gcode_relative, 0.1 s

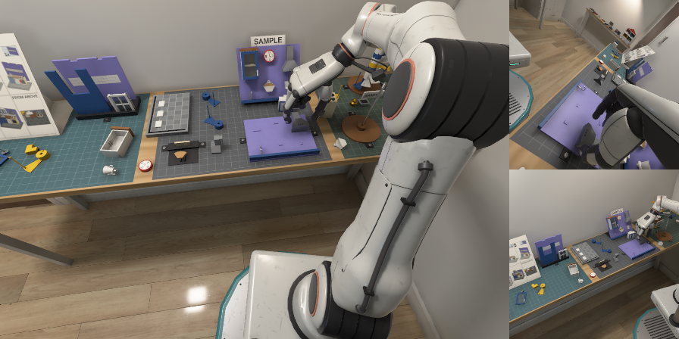R 574 59 71, 2 2 -100, -25 97 1, 42, tips 21 23 177, 21 110 178, 9 61 105, -14 58 93, -30 56 84. Base. Camera 12 163 581, 56 5 -83, 9 -100 0

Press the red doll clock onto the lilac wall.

G91 G1 X0.7 Y-0.7 Z0.8 A0.0 B0.0 C0.0 S41.8
